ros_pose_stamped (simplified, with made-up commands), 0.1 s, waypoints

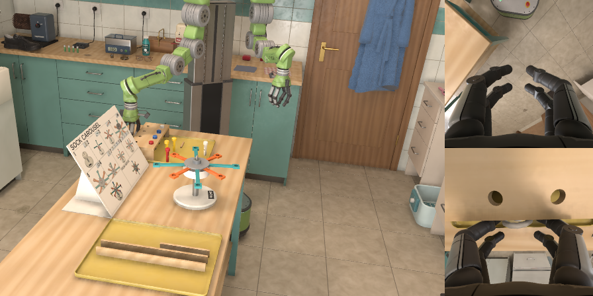R 323 -624 900, 0 0 -100, 81 -59 0, 55, tips 19 -36 146, 18 36 146, -18 36 147, -18 -36 147. L 490 86 1052, -1 0 -100, -10 100 0, 22, tips 18 19 147, 18 -19 147, -18 -19 146, -18 19 146. Base. Camera 2251 -1226 1809, -79 45 -43, 47 88 7
right_pose: {position: {x: 0.3227, y: -0.6236, z: 0.8997}, orientation: {x: 0.890, y: 0.455, z: 0.000, w: 0.000}}
right_gripper: {position: 0.0552}
right_thumb: {thumb_x: 0.0186, thumb_y: -0.0357, thumb_z: 0.1464}
right_index: {index_x: 0.0184, index_y: 0.0355, index_z: 0.1463}
right_middle: {middle_x: -0.0184, middle_y: 0.0358, middle_z: 0.1465}
right_ring: {ring_x: -0.0184, ring_y: -0.0357, ring_z: 0.1467}
left_pose: {position: {x: 0.4905, y: 0.0860, z: 1.0518}, orientation: {x: 0.049, y: -0.999, z: -0.001, w: 0.003}}
left_gripper: {position: 0.0222}
left_thumb: {thumb_x: 0.0183, thumb_y: 0.0192, thumb_z: 0.1467}
left_index: {index_x: 0.0184, index_y: -0.0190, index_z: 0.1466}
left_middle: {middle_x: -0.0184, middle_y: -0.0193, middle_z: 0.1462}
left_ring: {ring_x: -0.0184, ring_y: 0.0189, ring_z: 0.1462}
base: {forward: 0.0000, left: 0.0000, turn_left: 0.000}

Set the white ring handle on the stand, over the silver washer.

right_pose: {position: {x: 0.3238, y: -0.6218, z: 0.8917}, orientation: {x: 0.887, y: 0.461, z: -0.002, w: 0.006}}
right_gripper: {position: 0.0556}
right_thumb: {thumb_x: 0.0186, thumb_y: -0.0359, thumb_z: 0.1464}
right_index: {index_x: 0.0184, index_y: 0.0360, index_z: 0.1464}
right_middle: {middle_x: -0.0184, middle_y: 0.0362, middle_z: 0.1466}
right_ring: {ring_x: -0.0184, ring_y: -0.0362, ring_z: 0.1467}
left_pose: {position: {x: 0.4902, y: 0.0858, z: 1.0519}, orientation: {x: 0.057, y: -0.998, z: -0.001, w: 0.003}}
left_gripper: {position: 0.0214}
left_index: {index_x: 0.0184, index_y: -0.0194, index_z: 0.1468}
left_middle: {middle_x: -0.0184, middle_y: -0.0195, middle_z: 0.1462}
left_ring: {ring_x: -0.0184, ring_y: 0.0190, ring_z: 0.1462}
base: {forward: 0.0002, left: 0.0002, turn_left: 0.000}
